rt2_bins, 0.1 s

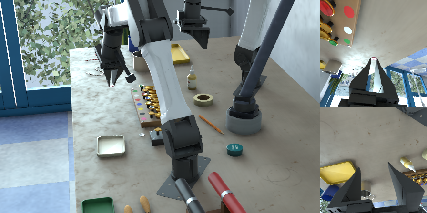R 251 -348 115, 5 5 -100, -56 83 1, 75. L 444 -34 58, 37 -31 -88, 66 75 1, 14. Camera -344 1312 705, 38 -82 -43, -91 -41 -3

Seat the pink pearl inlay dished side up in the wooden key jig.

0 128 128 128 128 128 128 2 112 138 129 134 135 125 211
